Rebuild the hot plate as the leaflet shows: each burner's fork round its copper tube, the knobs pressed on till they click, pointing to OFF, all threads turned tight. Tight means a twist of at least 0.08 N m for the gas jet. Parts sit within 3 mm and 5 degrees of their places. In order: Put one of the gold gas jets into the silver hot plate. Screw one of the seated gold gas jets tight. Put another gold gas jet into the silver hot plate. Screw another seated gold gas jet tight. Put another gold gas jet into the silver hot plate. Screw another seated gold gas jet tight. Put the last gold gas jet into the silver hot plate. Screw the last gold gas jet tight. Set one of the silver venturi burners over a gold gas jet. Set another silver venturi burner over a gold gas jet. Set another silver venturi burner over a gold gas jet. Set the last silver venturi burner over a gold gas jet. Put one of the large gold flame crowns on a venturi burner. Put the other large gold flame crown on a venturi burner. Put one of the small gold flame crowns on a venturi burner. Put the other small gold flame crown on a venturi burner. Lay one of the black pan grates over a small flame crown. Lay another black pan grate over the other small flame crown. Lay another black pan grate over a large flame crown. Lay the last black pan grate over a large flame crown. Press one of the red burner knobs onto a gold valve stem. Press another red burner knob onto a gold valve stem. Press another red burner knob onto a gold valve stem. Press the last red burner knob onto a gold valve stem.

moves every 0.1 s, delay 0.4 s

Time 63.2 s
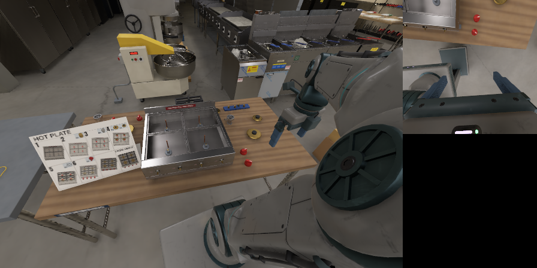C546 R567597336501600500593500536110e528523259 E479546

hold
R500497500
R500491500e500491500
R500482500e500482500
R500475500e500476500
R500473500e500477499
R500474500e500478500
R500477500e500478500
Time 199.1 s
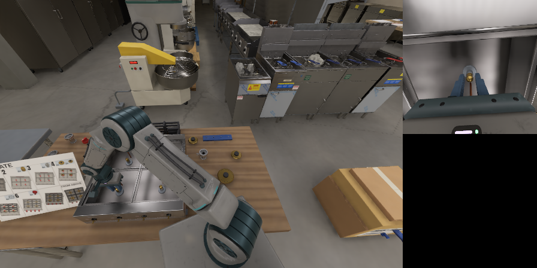C546 R388691336500600500402500482024e447569322 E479546

R500500500500450500500
R500499500500473500500
R500500499500492500475
hold
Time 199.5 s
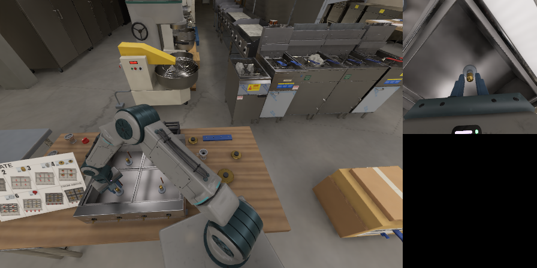C546 R388691336500600501461501408024e452572332 E479546

R501500501
hold
hold
hold
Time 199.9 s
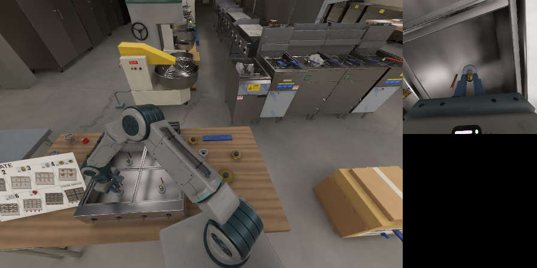C546 R387691336500600501485501401014e453574334 E479546

R501500501500524500500
R501500501500548500500
R501500500500562500500
R500500500500563500500
R500500500500563500500
R500500500500563500500e489493477
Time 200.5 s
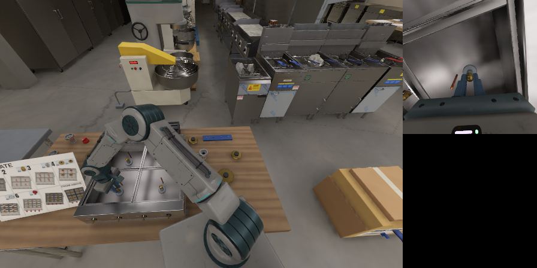C546 R387691336500600501465501406014e452572332 E479546

R500500500500563500500
R500500499500562500500
R499500499500562500500
R499500499500562500500
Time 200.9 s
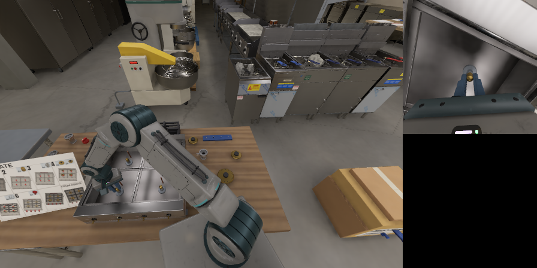C546 R387691336500600500406500467014e448569324 E479546

R499501499500562500500
R498501499500562500500e489500476
R498501499500562500500
R498501499500562500500
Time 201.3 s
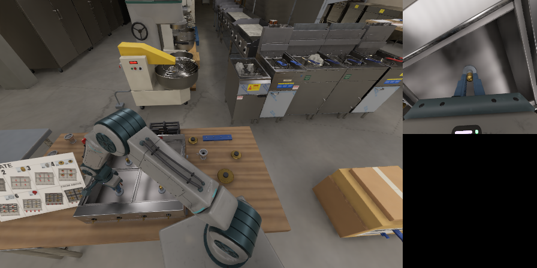C546 R388691336500600501414500551014e444567315 E479546

R498501499499562501500
R498501499500562501500
R498501499500563500500e490505476
R498501500499563500500
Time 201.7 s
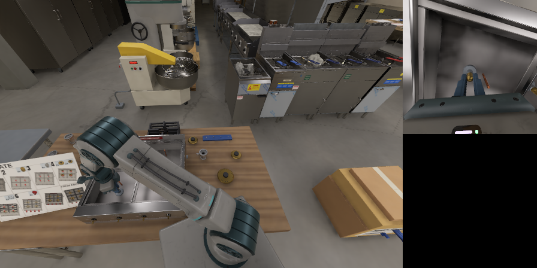C546 R388691336501600501483499598014e440567306 E479546

R498501500499562500500
R498501500500562500500
R498501500500562500500e491509477
R499501500500562500500
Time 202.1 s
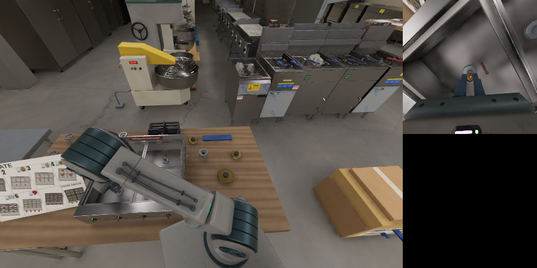C546 R388690336501600501564499577014e436569298 E479546

R499501500500562500500
R499501500500563500500
R499501500500563500500
R499501500500563500500e492513480
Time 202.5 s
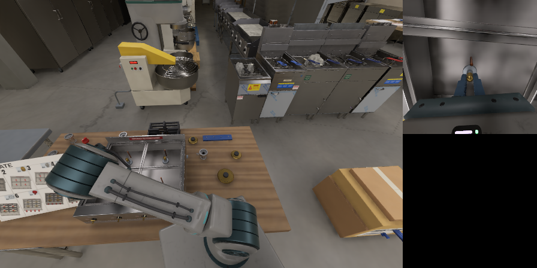C546 R388690336500600500600500501014e433572289 E479546

R500501501500563500500
R500501500500563500500
R501501500500563500500e494515483
R501501500499563500500
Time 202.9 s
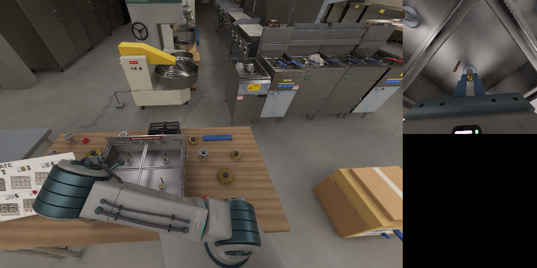C546 R388690336500600500565500424015e430576282 E479546

R501502499499563499500
R500502499499559499500
R500501499500539500500e497510489
R500501499500517500500
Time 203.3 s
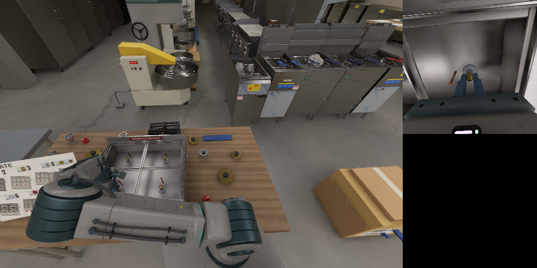C546 R387690336500600501485501401015e428581275 E479546

hold
R500501498
hold
R500501498499500500513
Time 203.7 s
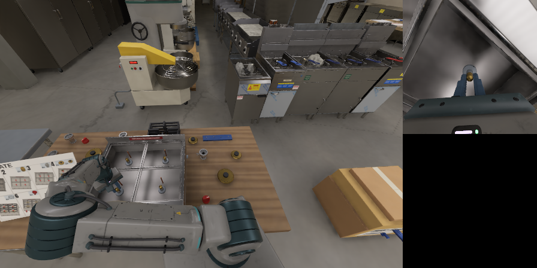C546 R387690336500600501427500432015e427585271 E479546

hold
R500501498
hold
R501496501500499500500
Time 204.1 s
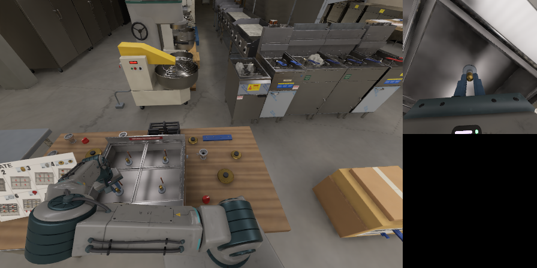C546 R387690336500600501426500433019e427585271 E479546

R501488501500498500500
R501478500500490500500
R500471499501479500500
R500467500501470500500
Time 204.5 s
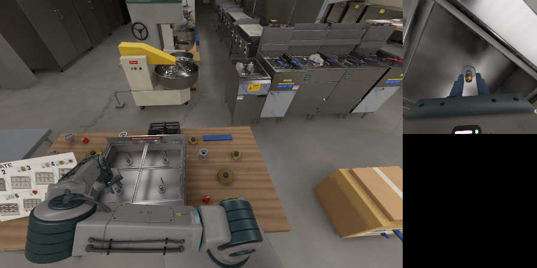C546 R387690336500600500426500432028e427585272 E479546

R500467501500466500500
R501474501500473500500
R500487500500485500500
R500497499
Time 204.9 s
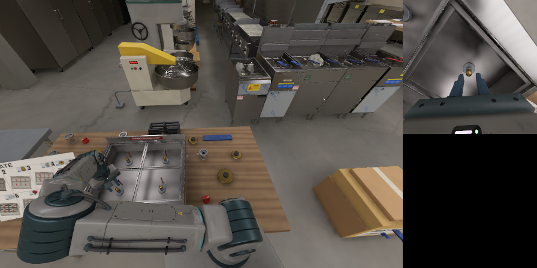C546 R387680336500600501445501416028e430577271 E479546

R500500500
hold
hold
hold
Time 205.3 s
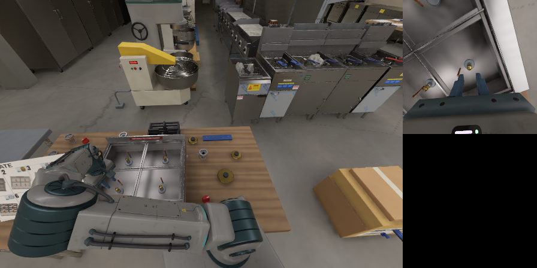C546 R387673336500600501468501405028e433572273 E479546

R523499513499500498505e501497504
R546497526499500495510
R561496535499500494500
R560496534498499495504
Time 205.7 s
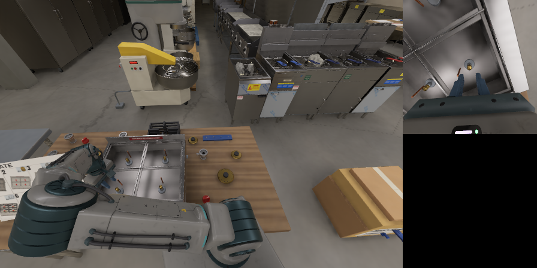C546 R388673336500600501468500405028e433572273 E479546

R559496533497498496500
R559495533497497496505
R559495534498496497500e509490529
R558496533498496498505e510491530
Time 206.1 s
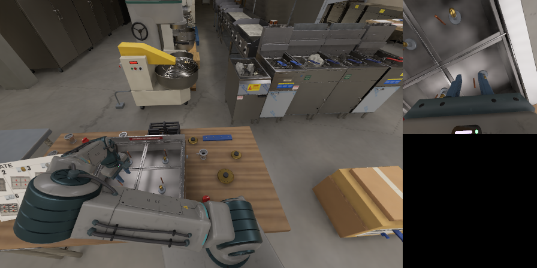C546 R408672347506600499469501405042e435567279 E479546

R557496533497495499500e512492533
R558496534497495500505
R558496534498494501500
R558497533499494502505
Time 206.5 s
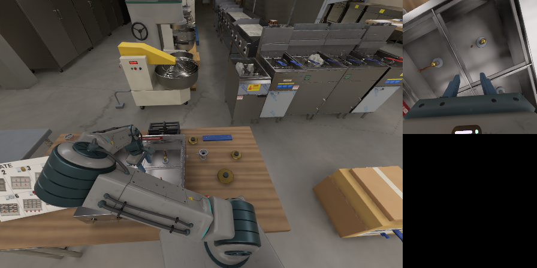C546 R432670360510599495473498404052e439563291 E479546

R557497533499494502500
R557498534500493502504
R557499535501493503500e524498538
R557501535502493504505
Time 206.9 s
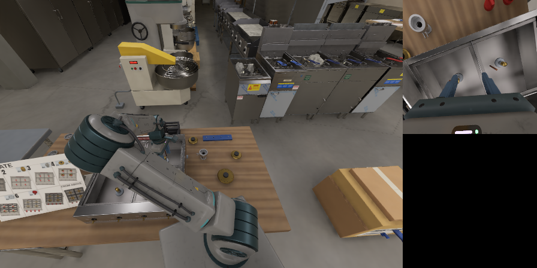C546 R455669373510599492481494402062e446558306 E479546

R557503534502492504500
R555508534503491504503
R548519530504492504500
R538532524504494504500
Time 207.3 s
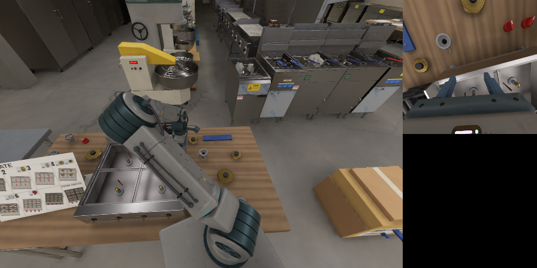C546 R478668386506600493491494401071e457557322 E479546

R522544514503496502500
R509547506502498501500
R500532500
R499512499501500500500
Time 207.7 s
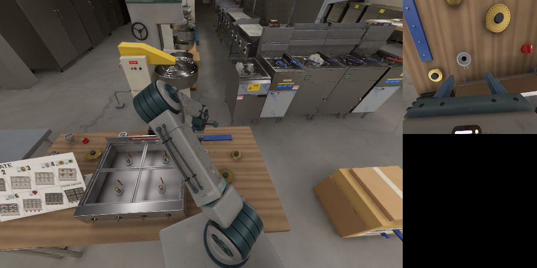C546 R496674397502600497501497400074e467558334 E479546

hold
hold
R500500500
R500507501500498500500
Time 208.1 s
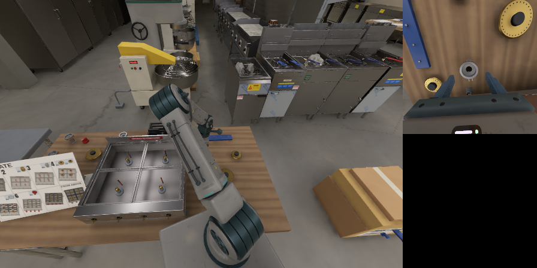C546 R500689399500600499504499400074e472566345 E479546

R500519502500495500500e500513509
R500529502500495500500e500519513
R500531501e501519513
R500524500501499500500e502516511
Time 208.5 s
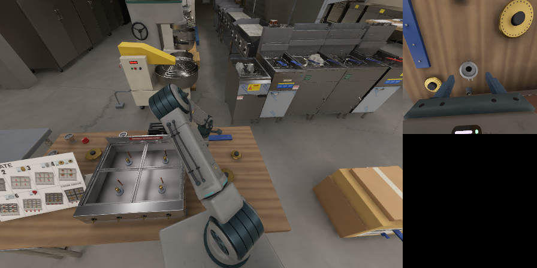C546 R500689399500600500504500400074e472566345 E479546

R500516500
R500508501
R500504500
hold
